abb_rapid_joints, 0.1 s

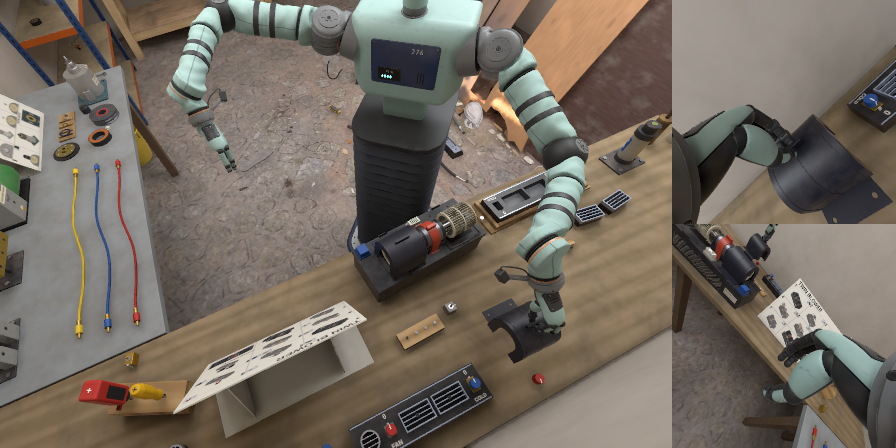R joints 74 95 -75 96 143 -60 -28, 470 -380 316, 0 0 -100, 64 77 0, 39, tips 13 13 104, 17 65 106, 3 65 106. L joints 49 53 -31 67 59 -92 88, 606 460 198, 0 -1 -100, -70 -72 0, 2, tips 13 -33 104, 18 -46 105, 3 -47 105. Torso joints 335. Base. Camera 955 185 992, -48 -26 -84, -36 93 -8
T_ROB_R: MoveAbsJ [73.5,95.2,-75.3,96.3,143.2,-60.4,-27.5], vmax, fine, tool0;
T_ROB_R: g_MoveTo 39.4;
T_ROB_R: Set_thumb [12.7,13.3,104.5];
T_ROB_R: Set_index [17.4,65.2,105.9];
T_ROB_R: Set_middle [3.4,65.4,105.6];
T_ROB_L: MoveAbsJ [49.0,52.8,-31.2,67.2,59.5,-91.6,87.9], vmax, fine, tool0;
T_ROB_L: g_MoveTo 1.5;
T_ROB_L: Set_thumb [12.8,-32.7,104.2];
T_ROB_L: Set_index [18.1,-46.2,105.2];
T_ROB_L: Set_middle [3.5,-47.3,105.0];
Set_torso [334.8];
Set_base [0.0,0.0,0.0];

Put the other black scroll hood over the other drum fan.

T_ROB_R: MoveAbsJ [73.5,95.2,-75.3,96.3,143.2,-60.3,-27.6], vmax, fine, tool0;
T_ROB_R: g_MoveTo 39.5;
T_ROB_R: Set_thumb [12.8,13.1,104.5];
T_ROB_R: Set_index [17.4,65.0,105.8];
T_ROB_R: Set_middle [3.4,65.3,105.6];
T_ROB_L: MoveAbsJ [49.0,52.8,-31.2,67.3,59.5,-91.7,88.0], vmax, fine, tool0;
T_ROB_L: g_MoveTo 0.0;
T_ROB_L: Set_thumb [13.6,-44.9,100.1];
T_ROB_L: Set_index [17.3,-38.4,102.3];
T_ROB_L: Set_middle [3.2,-43.7,103.4];
